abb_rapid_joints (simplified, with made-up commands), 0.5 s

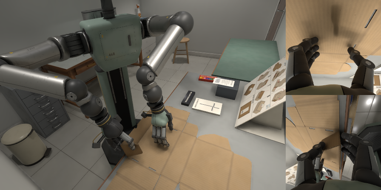R joints 101 58 -113 117 -50 -6 -63, 531 -201 843, 29 31 -90, -81 -42 -41, 44, tips 0 -32 145, 23 30 146, 0 29 146, -23 30 146. L joints 104 -4 -122 85 -66 3 116, 559 -10 808, 22 14 -96, -48 88 2, 79, tips 0 49 145, 23 -47 147, 0 -48 147, -23 -48 147. Torso joints 656. Base. Camera 938 -312 1388, -72 38 -58, 51 85 -9
T_ROB_R: MoveAbsJ [100.6,58.1,-113.1,117.2,-50.1,-5.9,-63.0], v10, fine, tool0;
T_ROB_R: g_MoveTo 43.6;
T_ROB_R: Set_thumb [0.0,-31.9,145.3];
T_ROB_R: Set_index [23.0,29.6,146.4];
T_ROB_R: Set_middle [0.0,29.4,146.1];
T_ROB_R: Set_ring [-23.0,29.6,146.4];
T_ROB_L: MoveAbsJ [104.0,-3.9,-121.8,84.7,-66.2,3.5,116.3], v10, fine, tool0;
T_ROB_L: g_MoveTo 79.4;
T_ROB_L: Set_thumb [0.0,49.4,144.9];
T_ROB_L: Set_index [23.0,-47.3,147.0];
T_ROB_L: Set_middle [0.0,-47.6,146.8];
T_ROB_L: Set_ring [-23.0,-47.6,146.8];
Set_torso [656.3];
Set_base [0.0,0.0,0.0];

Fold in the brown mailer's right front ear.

T_ROB_R: MoveAbsJ [100.4,57.9,-113.0,116.6,-49.9,-5.6,-63.4], v10, fine, tool0;
T_ROB_R: g_MoveTo 42.8;
T_ROB_R: Set_thumb [0.0,-31.7,144.5];
T_ROB_R: Set_index [23.0,29.3,146.5];
T_ROB_R: Set_middle [0.0,29.6,146.1];
T_ROB_R: Set_ring [-23.0,29.5,146.4];
T_ROB_L: MoveAbsJ [102.7,-6.5,-123.2,81.6,-67.3,4.5,115.7], v30, fine, tool0;
T_ROB_L: g_MoveTo 79.6;
T_ROB_L: Set_thumb [0.0,49.5,145.0];
T_ROB_L: Set_index [23.0,-64.4,146.0];
T_ROB_L: Set_middle [0.0,-47.7,146.3];
T_ROB_L: Set_ring [-23.0,-47.7,146.3];
Set_torso [655.5];
Set_base [-0.1,0.0,0.0];
